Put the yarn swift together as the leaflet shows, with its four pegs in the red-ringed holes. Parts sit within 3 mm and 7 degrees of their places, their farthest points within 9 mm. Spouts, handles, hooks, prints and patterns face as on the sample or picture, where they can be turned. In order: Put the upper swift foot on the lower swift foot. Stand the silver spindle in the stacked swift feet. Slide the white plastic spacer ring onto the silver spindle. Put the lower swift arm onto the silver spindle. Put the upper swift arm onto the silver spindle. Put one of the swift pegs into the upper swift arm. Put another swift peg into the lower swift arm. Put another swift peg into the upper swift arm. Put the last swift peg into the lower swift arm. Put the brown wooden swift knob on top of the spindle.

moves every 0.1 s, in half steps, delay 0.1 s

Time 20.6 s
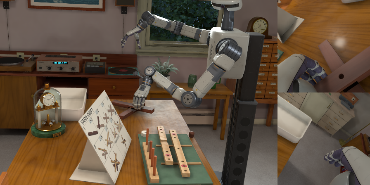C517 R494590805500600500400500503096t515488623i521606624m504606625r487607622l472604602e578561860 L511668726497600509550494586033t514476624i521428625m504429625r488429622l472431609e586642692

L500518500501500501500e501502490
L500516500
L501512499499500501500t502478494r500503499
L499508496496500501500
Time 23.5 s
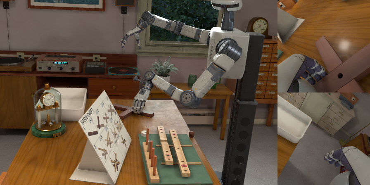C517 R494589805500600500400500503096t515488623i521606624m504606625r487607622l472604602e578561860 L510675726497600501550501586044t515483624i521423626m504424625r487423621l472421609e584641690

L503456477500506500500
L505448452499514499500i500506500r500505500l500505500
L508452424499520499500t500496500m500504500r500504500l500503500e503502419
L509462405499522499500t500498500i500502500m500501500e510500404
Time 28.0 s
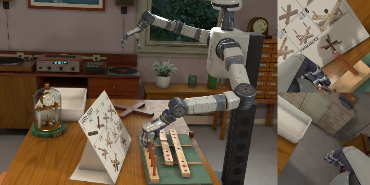C517 R494589805500600500400500503096t515488623i521606624m504606625r487607622l472604602e578561860 L524664590494600496600506497005t515464624i521445626m504444625r487443621l472442609e630607607

Lt500501500i500501500m500505500r500505500l500504500
Lt501497499i500502499m501500500r500506500l500505500
Lt501492497i500504498m500500499r500504500l500503500
Lt501488496i500505498
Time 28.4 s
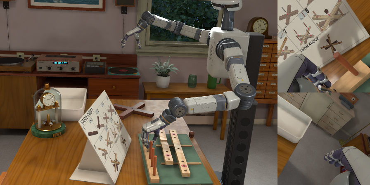C517 R494589805500600500400500503096t515488623i521606624m504606625r487607622l472604602e578561860 L524664590494600496600506497003t515465625i521446626m504447626r487449622l472447609e630607607

L500498500t501491498i500504499m500501499
L500488500m500502499
L500474500t501494498i499505498m500503499
L499460501t501493498i499506498m500504499r500501500l500501500
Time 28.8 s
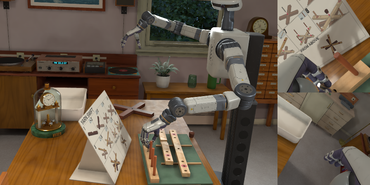C517 R494589805500600500400500503096t515488623i521606624m504606625r487607622l472604602e578561860 L524663590494600497600506497001t515461624i522446626m504445625r487451622l472449609e630606607

L499448501m501505498
L500430503i500503499
L500414506t499496499i500501500m501506497
L497404517
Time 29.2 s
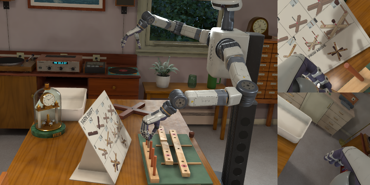C517 R494589805500600500400500503096t515488623i521606624m504606625r487607622l472604602e578561860 L524652590494600496600506497000t516460624i521450625m504444626r487452622l472450609e631601605

L495402531
L489430560e496468490
L486464586t499494498e491472492
L483494603t499493497i499502499m501507497e486472492
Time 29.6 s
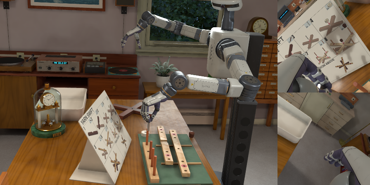C517 R494589805500600500400500503096t515488623i521606624m504606625r487607622l472604602e578561860 L523634597494600496600506497000t516460624i521450625m504445626r487452622l472450609e631594602

L482512605t499492497e476474493
L481518602t499491497e470470493
L484518599m500506497e462486499
L484520602t499493498e459532510
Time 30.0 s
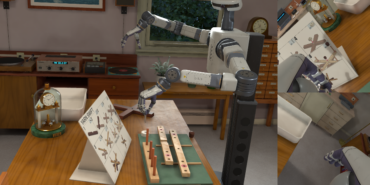C517 R494589805500600500400500503096t515488623i521606624m504606625r487607622l472604602e578561860 L519635619494600496600506497000t515460624i521450625m504445626r487452622l472450609e626588601

L483520603t499492497
L482520611t499496499i500501500
L480518609t499494498i500501499m501507496
L482518611t499496498
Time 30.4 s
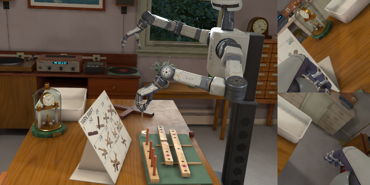C517 R494589805500600500400500503096t515488623i521606624m504606625r487607622l472604602e578561860 L516639641494600496600506498000t515460624i521449625m503445626r487452622l472450609e617600605

L482518608t499495498
L483520609m501506497
L483520606i500500501
L483520606
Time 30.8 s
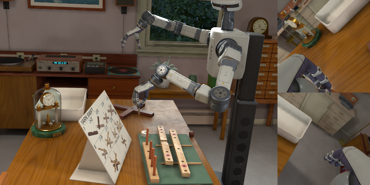C517 R494589805500600500400500503096t515488623i521606624m504606625r487607622l472604602e578561860 L512643665494600496600506497000t515461624i521450624m504445625r487452622l472450609e604616617

L483518606
L483520609
L482518608
L482520608
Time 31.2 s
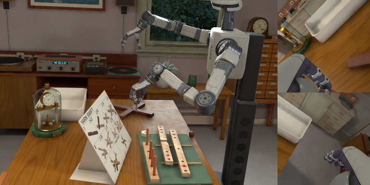C517 R494589805500600500400500503096t515488623i521606624m504606625r487607622l472604602e578561860 L508647688494600496600506497000t515461624i521450625m504445625r487452622l472450609e591626633

L482518605
L483518606
L483520606
L486524601e468508578
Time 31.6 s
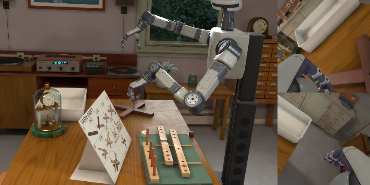C517 R494589805500600500400500503096t515488623i521606624m504606625r487607622l472604602e578561860 L504651711494600496600506497000t515461624i521450625m504445625r487452622l472450609e582632651

L488528589e475504568
L492528559t499494498i500500499m500507496
L496528530t499495499i500499500m500507497
L502518510
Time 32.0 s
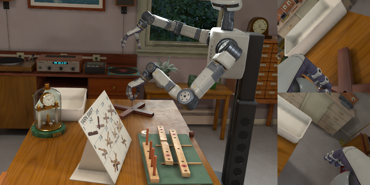C517 R494590805500600500400500503096t515488623i521606624m504606625r487607622l472604602e578561860 L501656729494600496600506497000t515461624i521450625m504445625r487452622l472450609e576634666

L501506501i500503499
hold
L500500500
hold
